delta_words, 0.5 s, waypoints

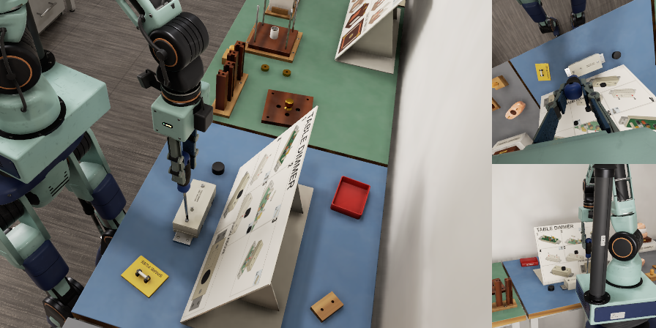R -69 678 573, 0 100 0, 39 0 92, 31. Base. Camera 1750, 6 76 65, 100 -7 0

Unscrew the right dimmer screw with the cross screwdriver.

R up 1 cw 4 close 30 B500500500
